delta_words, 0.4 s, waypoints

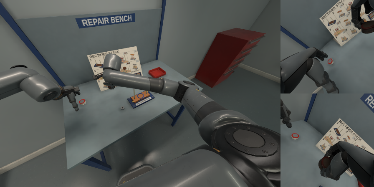R -191 409 459, 0 100 0, -53 0 85, 36, tips 17 19 123, 26 71 124, 6 71 124, -13 42 57. L -363 418 333, 0 100 1, 42 1 -91, 96, tips 17 13 122, 29 -106 123, 6 -107 125, -18 -107 121. Base. Head -19 47. Camera 593, 0 73 68, 100 0 0

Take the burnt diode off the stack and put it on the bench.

R left 15 down 102 near 2 tipaway 0 close 15t503530491i499485496m500485494r500499501 L right 1 up 1 B500500500
